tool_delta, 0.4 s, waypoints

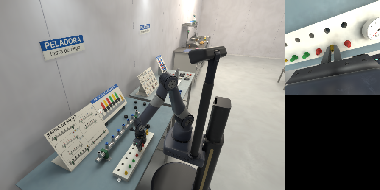R -26 876 811, -1 100 0, 43 1 90, 12. Base. Camera 925, 0 47 88, 100 1 0

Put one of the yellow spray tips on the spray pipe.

R508507450499500500496 B500500500
